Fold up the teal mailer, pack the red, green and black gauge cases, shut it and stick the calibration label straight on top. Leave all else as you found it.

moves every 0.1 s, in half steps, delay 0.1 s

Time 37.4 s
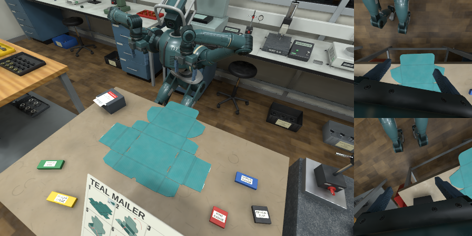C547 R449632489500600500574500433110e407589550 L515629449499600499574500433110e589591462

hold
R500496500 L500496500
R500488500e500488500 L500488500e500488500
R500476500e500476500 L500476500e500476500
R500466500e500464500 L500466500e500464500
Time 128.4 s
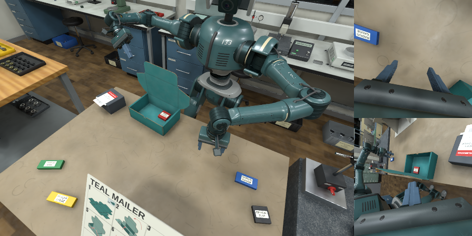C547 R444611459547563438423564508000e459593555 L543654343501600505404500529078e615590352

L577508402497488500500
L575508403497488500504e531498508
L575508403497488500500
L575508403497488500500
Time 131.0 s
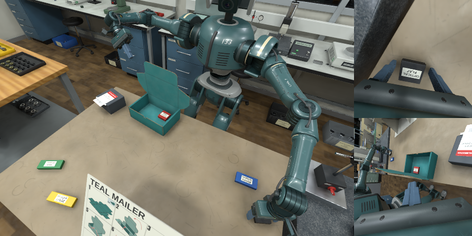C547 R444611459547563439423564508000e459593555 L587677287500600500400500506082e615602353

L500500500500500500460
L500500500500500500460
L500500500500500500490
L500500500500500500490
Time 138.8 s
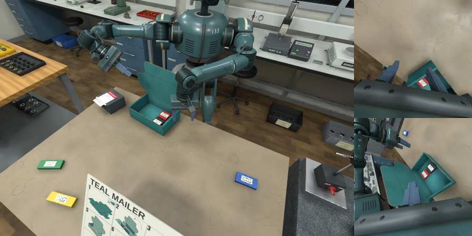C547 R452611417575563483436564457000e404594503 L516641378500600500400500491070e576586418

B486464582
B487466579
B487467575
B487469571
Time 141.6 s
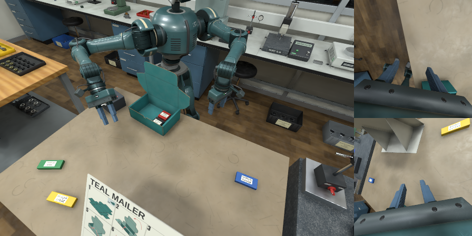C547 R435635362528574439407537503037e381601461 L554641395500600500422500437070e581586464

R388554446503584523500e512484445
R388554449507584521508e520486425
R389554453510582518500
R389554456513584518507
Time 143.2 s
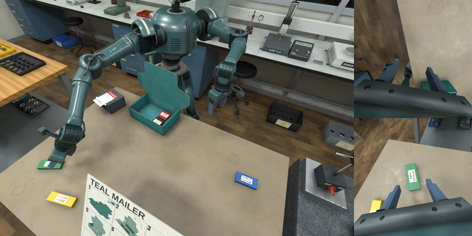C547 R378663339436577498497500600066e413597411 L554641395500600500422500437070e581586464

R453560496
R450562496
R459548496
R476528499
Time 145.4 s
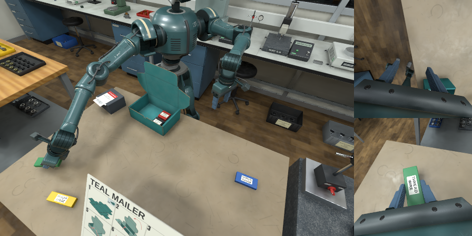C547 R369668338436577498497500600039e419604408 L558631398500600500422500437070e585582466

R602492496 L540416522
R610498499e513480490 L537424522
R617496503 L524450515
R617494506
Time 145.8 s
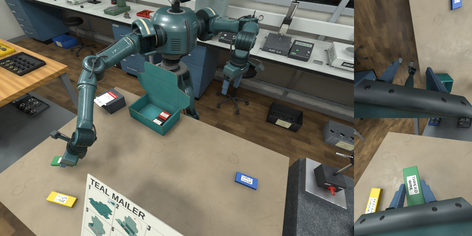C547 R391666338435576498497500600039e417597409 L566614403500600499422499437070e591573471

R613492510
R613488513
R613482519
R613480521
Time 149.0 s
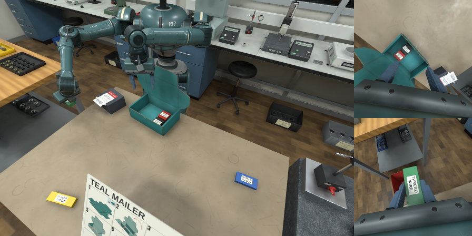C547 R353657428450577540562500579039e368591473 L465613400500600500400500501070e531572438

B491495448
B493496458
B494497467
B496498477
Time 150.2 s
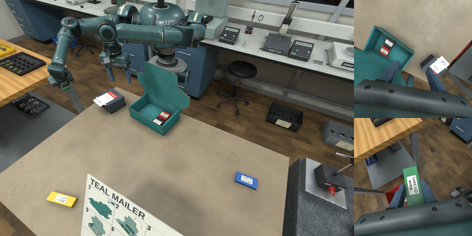C547 R337657457457577546573500569039e357591503 L442614410500600500402500519070e510572436

R613480459489454486500 L613528459
R616480459490454485500 L614530461
R616482462491452483500 L611528461
R617484461493452482500e515484476 L610530459
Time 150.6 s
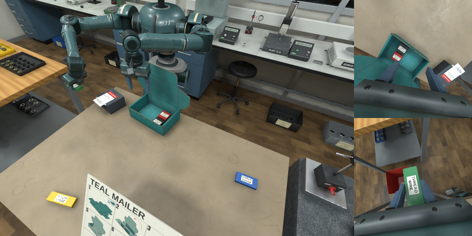C547 R361653448453585524545500589039e357588503 L466620401499600500402499519070e531576431

R616484462496452482500e518484473 L611530461
R617484461497452480500e524490464 L611528461501500499500
R618484462497452480500e528494460 L613528459
R620486463498452482500e533490457 L610528459
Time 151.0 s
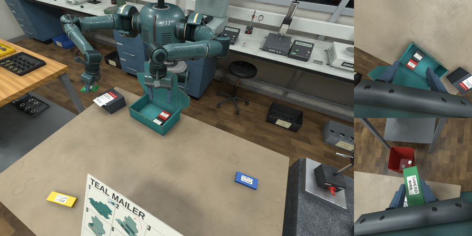C547 R386649440460591505511499599039e361586497 L490626393500600500402500519070e550580432

R620488466500452480500 L611530461
R620484463503452480500 L613528459
R620486466505452480500 L613528459
R620488466505452480500 L610530459
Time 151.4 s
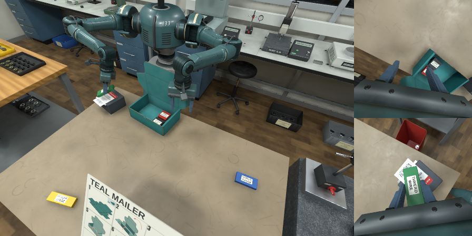C547 R412646433473596494475499597039e369585487 L514632384500600500402500519070e565584436

R620488466505452483500 L610530459503500500500
R620488469508452483500 L603526464e530506518
R618488470510454484500 L563516478
R618488470510454484500 L521504493
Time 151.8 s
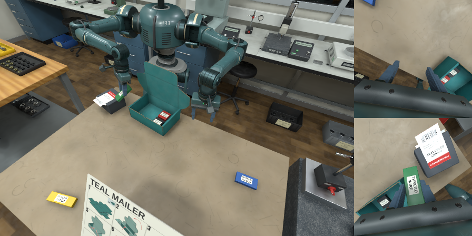C547 R438644426488599493442499582039e381585476 L537638376499600501402499518070e573587440

R618490470511452486500 L500500500499500499500
R609492472513454487500
R569494484508472491500
R524498495
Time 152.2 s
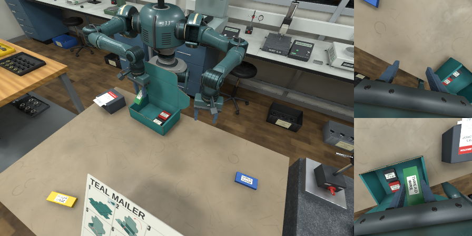C547 R462642420499600500418499558039e400587467 L537639375500600500402500519070e574587440

R499500499499500499500
hold
R500506500500500500508 Le501488501
R500532500
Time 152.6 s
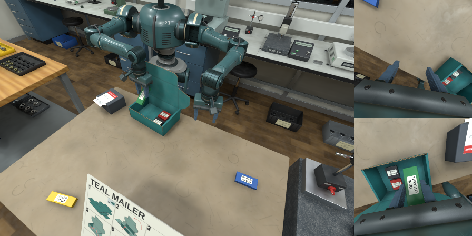C547 R463642420500600500418500557039e402588466 L537638376500600500402500519070e574587440

R497562500
R497578500
R500578500
R500574500
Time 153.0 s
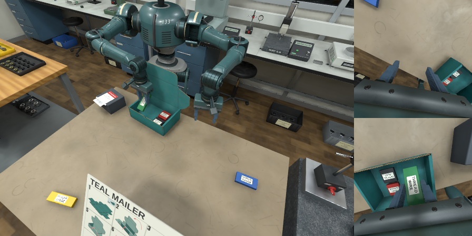C547 R463655420500600500418500557039e402593466 L537639375500600500402500518070e574586440

R501570501
R500554500
R500536500
R503524506
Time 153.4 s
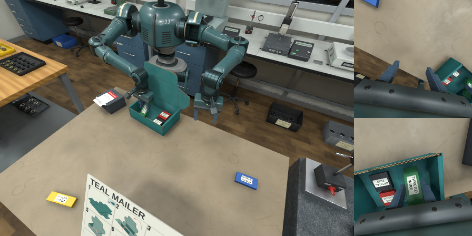C547 R463668420500600500418500557039e404600466 L537638376500600500402500518070e574586440

R506520511
R507522513500500500500
R506522511
R506522511
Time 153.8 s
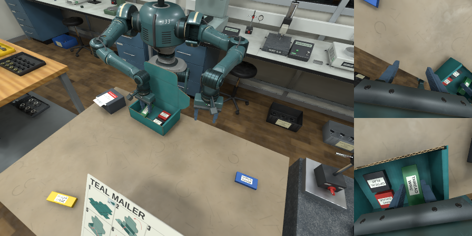C547 R464672422500600499418500557040e404602466 L537638376500600500402500518070e574586440

R507522510501500499508
R506524508
R503522506500500500513
R501512504
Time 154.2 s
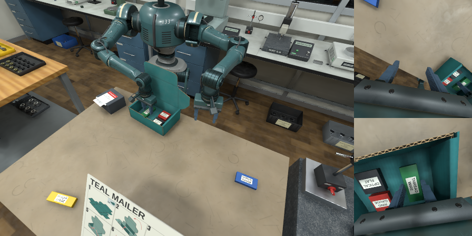C547 R465677424500600500418500557044e405605466 L537638376500600500402500518070e574586440

R501502501
hold
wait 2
R500458500 L476460519502506510490
R500416500 L452420537504514518480
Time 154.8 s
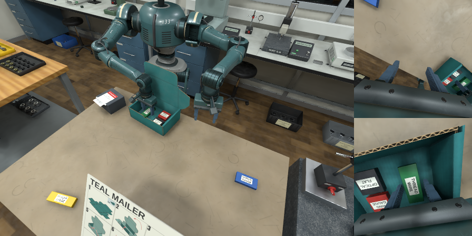C547 R465678424500600500418500557053e405606466 L537638376500600500402500518070e574586440

R499394499 L441402549506516523500
R491400497500498500500 L440408553507516524480
R469410486499488501500 L438412554509516525500
R443418475494476503497 L434416559510518524485
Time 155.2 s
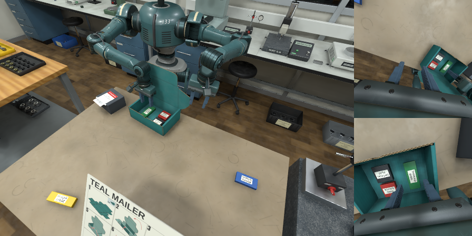C547 R465658424500600499417500556053e402595466 L526620385485599504406484529042e576581442

R425420471489468503500 L430422566512518525500
R422418474484462504496 L427430572512518525483
R433410488482452504500 L424442577513520527500
R452404509480444503497 L420456584514522528482
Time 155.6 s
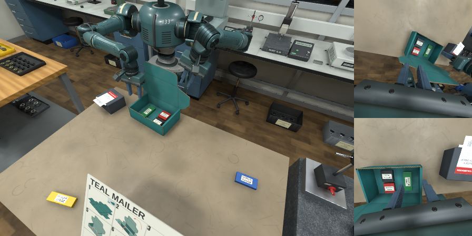C547 R451640418499600491407502537047e392586470 L511603399468594514415465539018e576578442

R478406534477438500500 L419478589517520528500e496504496
R502412558477434497500 L423492584517518525500
R525430580477430495500 L453500554511512517500
R536454592476430490494 L485500519
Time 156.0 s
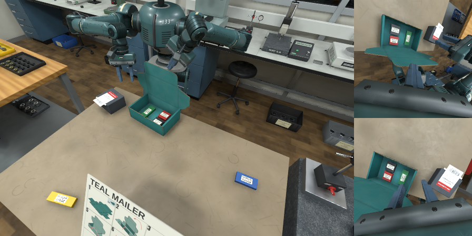C547 R445620425506597476400504491044e379577479 L494597417455584530430446546000e575579442

R535484599477426486500
R524514599480424483500
R495544582483426480500 L499502499
R474562558488436480500e432572590
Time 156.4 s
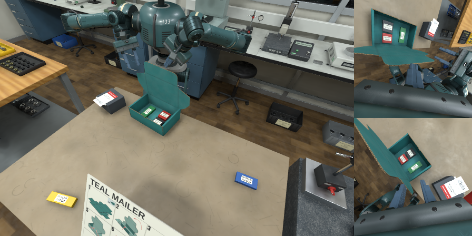C547 R451615445530590469421506440038e366582490 L493597420453582532433443547000e575580442

R476548533494460486500
R490522513497484494497 L500500500
hold
R500502500
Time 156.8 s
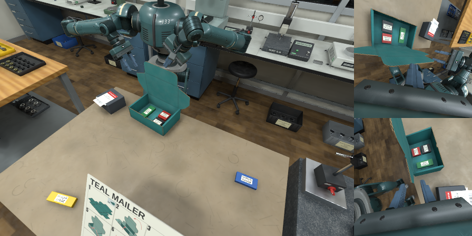C547 R447624454548584475444508418038e356592504 L492597420453582532433443546000e575580442

hold
hold
hold
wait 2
L499516504
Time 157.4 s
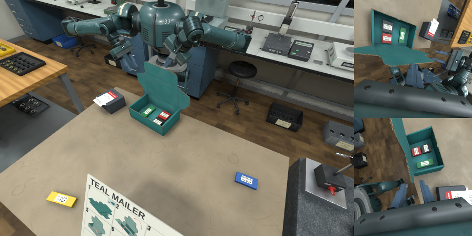C547 R447624454548584475444508418035e356592504 L492597420453582532433443546000e575580442

L497530509500502500500
L497534509
L493530501500502500500
L483524486500502500500
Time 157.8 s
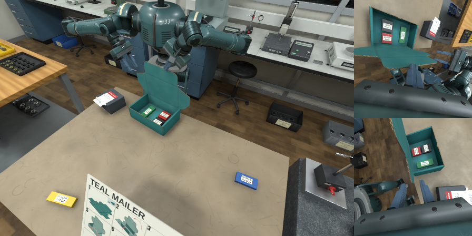C547 R447624454548584475444508418035e356592504 L492602421453582533433443547000e576582442

L474530472
L470542465
L469554466
L473570473
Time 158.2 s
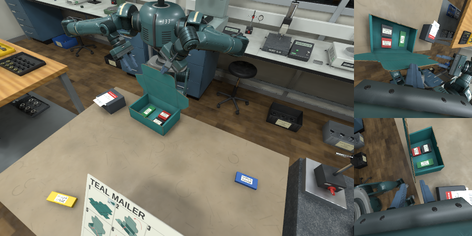C547 R447624454548584475444508418035e356592504 L488604415452581532434442548000e571582439

L479574479
L486566486
L494566494
L501570501
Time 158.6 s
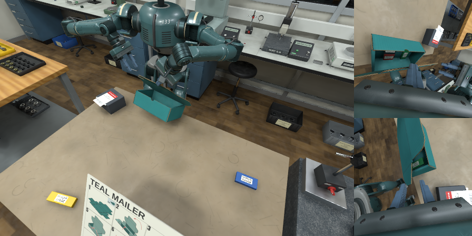C547 R447624454548584475444508418035e356592504 L483616410453582533434442548000e567587436

L507564501
L508518474
L512470442497506500510
L523444430483534500509
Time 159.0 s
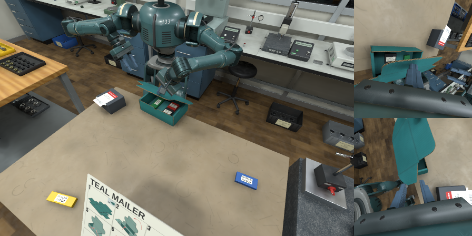C547 R447624454548584475444508418035e356592504 L484626408453582533433443547000e567591436

L536442437469560500512
L548450451460574506500
L556462465461578512514e496472501
L563482481465576519500
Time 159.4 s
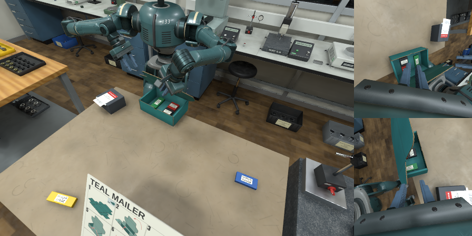C547 R447624454548584475444508418035e356592504 L491615395463588532458454579015e558585433

L571500496468576524507
L577520516473576530500
L581534529478574531506
L581544540483570534500
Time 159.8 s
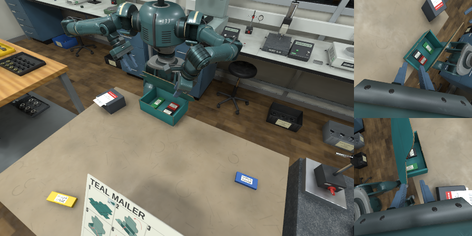C547 R447624454548584475444508418035e356592504 L506614394465589529515475596030e567586436

L575548546488564533500
L550534535493542521500
L520514514
hold
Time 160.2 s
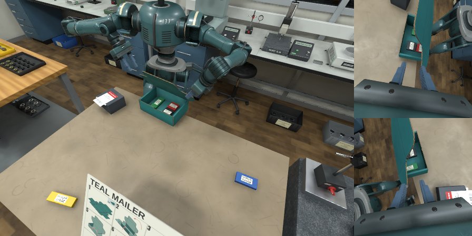C547 R447624454548584475444508418035e356592504 L521623402460585535557493582036e581593445

hold
hold
hold
R487486465511500489503 L493516485505470480503
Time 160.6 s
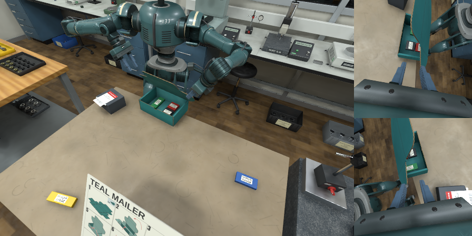C547 R447624454548584475444508418035e356592504 L522623402460585535558493581036e581593445

R474470430521500476500 L486532469509442459500
R467464414524500470500 L483538461511430452500
R469466417524500470500 L483538463509430453500
R469462417524500470500e511508480 L484540470509428453500e457488475
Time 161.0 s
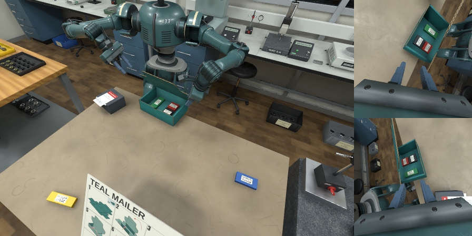C547 R442618440561578487447529420038e358594501 L519630396472592528517476595039e577592442

R469462417525498471504e536512449 L480542478509428453500
R468462415524498473500e547510437 L476544485509430453503
R471466421522500474500 L474548492511430452500
R481478451514502486500 L475552497511430452500
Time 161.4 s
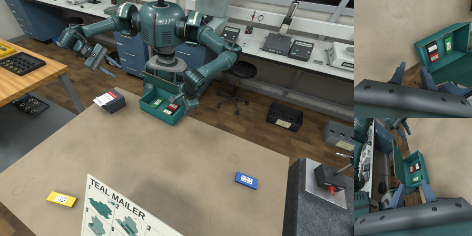C547 R435610422577564501457554427042e365596491 L514639392490596527458471586039e567591436

R494494483506502494500 L472550503508434455500
L472542517505448466500
L472536531504466479500
L476532544503484489500
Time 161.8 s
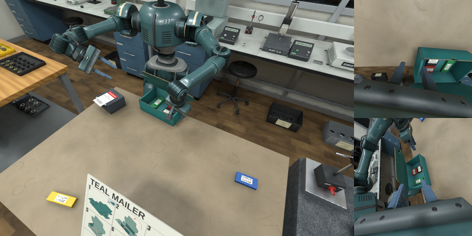C547 R434608418580560504459559430042e370596486 L508650394505594533419484557042e554593432

L479524547
L488514533
L494506514
R500500500
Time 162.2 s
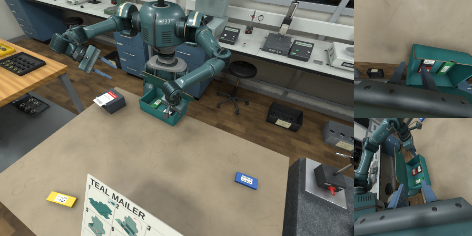C547 R434608418580560503459559430042e369596486 L504654402507594534416487553042e555596432

hold
hold
L502522510497500494494
L504544518494500489488
L506554523494500486500
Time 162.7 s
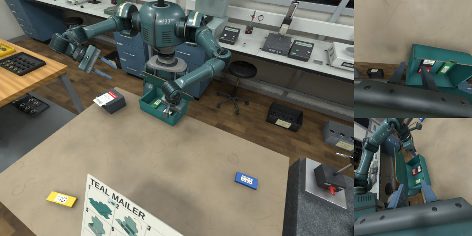C547 R434608418580560503459559430042e369596486 L504656403508594534416488553039e556596432

L506552523493500487500
L503532514494500492500
hold
hold
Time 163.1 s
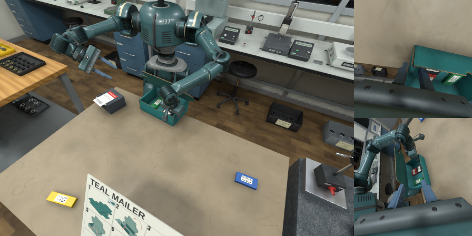C547 R434608418580560503459559430042e369596486 L505666407517594530416498553030e556600433

L500500500500500500490
hold
hold
hold
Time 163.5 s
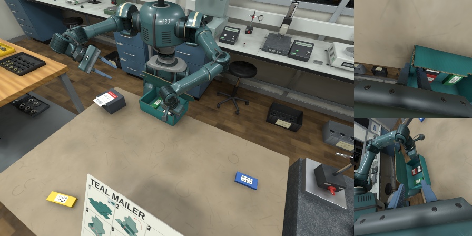C547 R434608418580560503459559430042e369596486 L505666407517594529415499553020e556600433

L500500500500500500490
hold
hold
hold
